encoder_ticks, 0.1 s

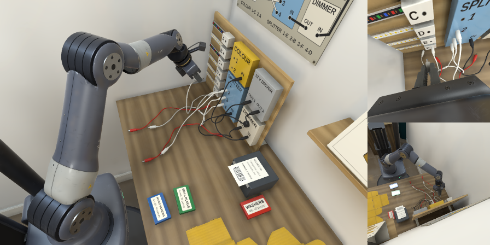R joints -44 44 60 -26 51 50, 577 397 169, 55 6 -83, 11 -99 1, 10. Torso joints 429. Base. Camera 267 -258 719, 24 61 -76, 94 -33 2
1546,2548,2732,1753,2633,2613,10,429,0,0,2048

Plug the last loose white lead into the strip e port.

1571,2603,2692,1728,2629,2658,0,429,0,0,2048
